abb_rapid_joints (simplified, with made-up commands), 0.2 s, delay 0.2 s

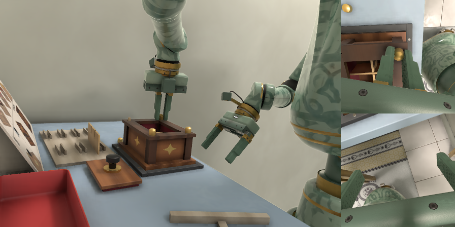R joints 29 19 -80 108 26 -67 51, 315 76 10, 37 52 -77, 81 -59 -1, 110. L joints 78 38 -96 101 93 -81 44, 466 148 94, 11 -11 -99, -71 -70 0, 13. Torso joints 376. Base. Camera 100 756 231, 48 -86 -18, -86 -50 9
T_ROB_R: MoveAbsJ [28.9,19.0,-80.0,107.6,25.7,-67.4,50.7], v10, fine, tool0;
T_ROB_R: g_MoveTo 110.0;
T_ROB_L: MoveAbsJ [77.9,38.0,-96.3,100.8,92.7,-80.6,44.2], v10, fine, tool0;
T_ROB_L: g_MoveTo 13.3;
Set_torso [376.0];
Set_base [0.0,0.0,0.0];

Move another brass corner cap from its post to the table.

T_ROB_R: MoveAbsJ [28.9,19.0,-80.0,107.6,25.7,-67.5,50.8], v10, fine, tool0;
T_ROB_L: MoveAbsJ [79.0,37.8,-96.5,101.0,94.3,-82.1,44.9], v30, fine, tool0;
T_ROB_L: g_MoveTo 0.3;
Set_base [0.0,-0.1,0.0];
